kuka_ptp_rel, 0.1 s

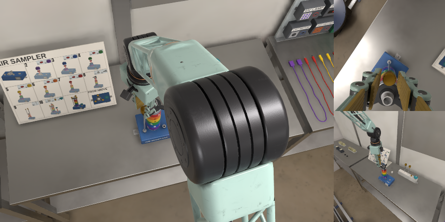R joints -4 35 103 0 42 67, 785 54 1140, 0 0 -100, 89 46 0, 35. Torso joints 265. Base. Camera 318 148 2151, 39 -15 -91, -25 -97 5

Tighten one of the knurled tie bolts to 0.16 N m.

PTP_REL {A1 0.00, A2 0.02, A3 0.07, A4 0.05, A5 -0.10, A6 -8.78}
